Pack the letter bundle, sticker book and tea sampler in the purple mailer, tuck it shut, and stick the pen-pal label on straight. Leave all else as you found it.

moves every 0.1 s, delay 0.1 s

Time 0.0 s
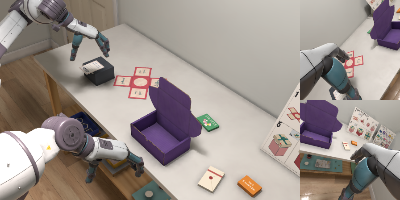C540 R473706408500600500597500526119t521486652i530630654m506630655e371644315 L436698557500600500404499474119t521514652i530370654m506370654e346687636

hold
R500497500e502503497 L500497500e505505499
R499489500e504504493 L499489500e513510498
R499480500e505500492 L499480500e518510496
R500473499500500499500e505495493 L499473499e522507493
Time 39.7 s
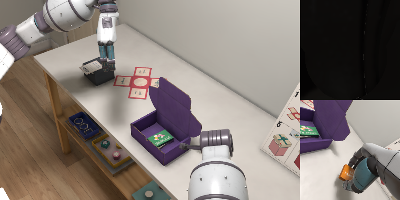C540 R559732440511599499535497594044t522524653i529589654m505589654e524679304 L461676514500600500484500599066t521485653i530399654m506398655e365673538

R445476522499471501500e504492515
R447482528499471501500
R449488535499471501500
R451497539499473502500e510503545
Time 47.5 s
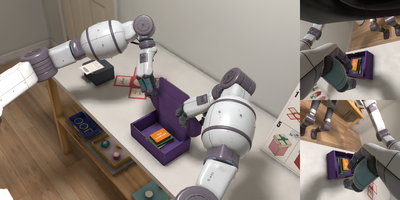C540 R540716474501594534400500502033t522530653i529585654m506582654e527685361 L503717521533594495517499599032t522470653i529417654m506420655e390692530

R495501496501511500500t499504500i501497500m500495500 L495500497500489498500t500496500i500504500m500506500
R495501496501511500500t500504500i501497501m500495500 L495501496500489498500t500495500i500505500m500506500
R495501495502510499500t500499500i500497501m500495500 L494501496500490498500t500501500i500505500m500501499
R494500495502510499500i500496500m500498500 L494501495500490498500t500501500i500505500
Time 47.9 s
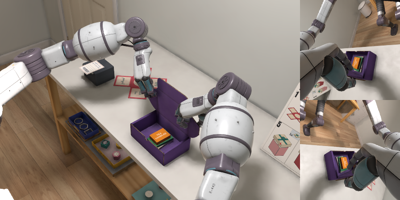C540 R539717473507594534401501516026t521533653i530582654m506576654e528686353 L501717520535594500503498600024t521467653i529421654m506425655e382695533

R494501495502510499500i500494500m500500499e502499480 L495501495500490498500i500505500
R493501496502510499500i500494500e501499479 L495501494501490498500i501505500
R492500497502510499500i500495500m500501500e501498481 L495501493501490498500i501505500
R490501497502511500500i500494500 L495501490500489498500i500505500
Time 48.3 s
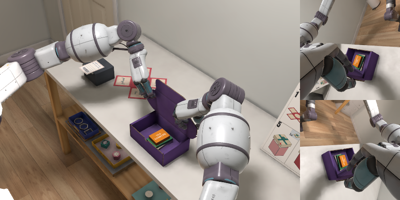C540 R536717471514593535405503531025t520530653i530576655m506576654e529686344 L499717518537592508488497599023t520469653i530428655m506424654e375696535

R489501498503512499500i500494500 L496501489500488497500i500505500
R488501500503513499500i500494500 L497501489501486497500i500505500
R489501501503514499500i500493500 L498502489501485497500t502489499i500503499m500501500e480499504
R490501502503517499500t502508499i500497499m500499500 L500502490500484497500t503482497i499506497m500503499e481497504
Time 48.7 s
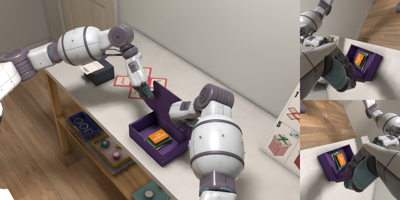C540 R533717471522591534412503547024t520529654i530569655m506576654e529687337 L497718514538591516470496595022t520471654i530434655m506425654e368697537

R492502502503519499500t502515497i500494497m500497499 L501501491499482496500t503476494i499509495m500505498
R491502502503519500500t503522495i499492495m500495498 L501502491499481497500
R492501503504519500500t503521495i499492496m500495498e499493486 L502501492499481497500t501485496i500506498m500505499
R492502504504519500500i500494498m500495498e499492489 L503501492499481497500
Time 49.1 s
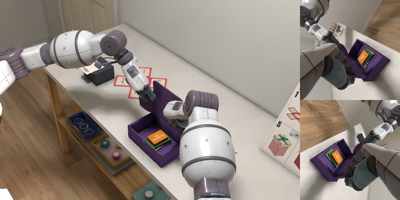C540 R530718471531590531427502568006t522540652i529560651m506573653e529685330 L497718511536590525447498585003t522457651i529440651m506429652e361696538

R493501504504518500500i500495499m500496499e499492491 L503502492499481496500i500506498
R492502504504518500500t501511497i500494498e499494493 L502503492499481496500t501487496i500508497m500503499
R492503505505518500500t501512497i499493498m500497500e500496495 L503503492500481495500t501486496i500509497m500503499
R492503505505519500500t501513497i500493498e500497498 L504504492500481495500
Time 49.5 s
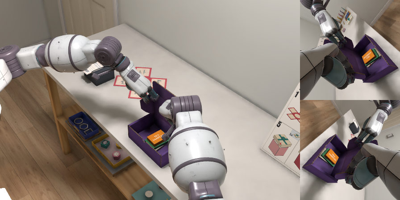C540 R527718472538589526447498585001t522542652i530560652m506568652e529682327 L498718508532589533427502568001t522457652i530440652m506431653e358695538

R493504504505518500500t502514496i500492497m500498500 L503504492499482495500t502485496m500502500
R493505502506514498500t503515496i500490496 L501505493501486493500t504485496
R491508499508509495500t505515496i499489496m500498500 L497508493503491491500i499510496
R490511495509504492500m500500501 L493511493506496490500t507485496
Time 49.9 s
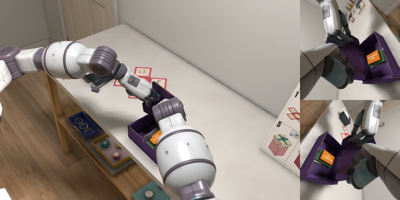C540 R525719473545586524466492594000t518543652i530559653m506565652e529682326 L498719505532586540414508551000t518456652i530441653m506434652e357696539

R490513493509500490500 L492514493508500490500
R491516491508497488500t508516495 L491517494511503489500
R492519490508494486500 L490519495512505489500t509484495m499499501
R492521490508493485500e494520478 L490521496513506490500
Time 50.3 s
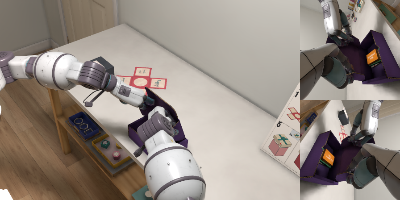C540 R521722470557575535464485592000t518543652i530559653m506565652e528688319 L495722502545574550417515554000t518457652i531441653m506434652e349702539

R494522491508493485500 L490522497513506490500
R494522492508494484500t509516495 L492523498514505489500t509484495i498511495m500498501
R495523493508496483500 L492523498514504489500
R495522493509497483500 L493522498515503489500e480526493
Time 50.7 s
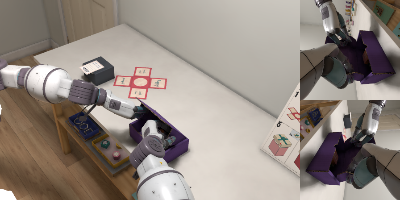C540 R518728467567556548452484586000t519543652i530559653m506566653e525697310 L491729500560556557424516563000t519456652i530441653m506434652e339710537

R496522494509497483500 L494522498515502488500e481528491
R497523494509497483500 L495522498515502488500e482533488
R498522495508497483500 L496521499514502489500t510485495m500501500e483534487
R500516497505498489500t509515496i499488495 L498514501510502493500
